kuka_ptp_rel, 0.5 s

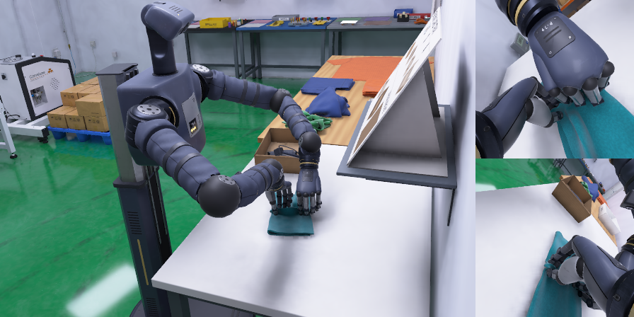R joints 72 41 -102 117 73 -38 -16, 377 -27 822, 6 2 -100, -3 100 2, 6, tips 14 31 125, 21 53 126, 4 52 126, -13 48 122, -28 49 109. L joints 67 26 -89 93 87 -47 -29, 466 -31 821, -1 -1 -100, -2 100 -1, 7, tips 14 -29 125, 21 -50 126, 4 -52 126, -13 -47 122, -28 -49 109. Torso joints 682. Base. Camera 573 -1215 1575, -23 88 -42, 97 22 -8

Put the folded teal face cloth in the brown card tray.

R: PTP_REL {A1 1.56, A2 0.43, A3 0.30, A4 1.41, A5 0.79, A6 -0.87, A7 0.87}
R: GRIP(0.0)
L: PTP_REL {A1 1.03, A2 0.47, A3 0.50, A4 1.43, A5 0.09, A6 -0.91, A7 1.23}
L: GRIP(0.0)
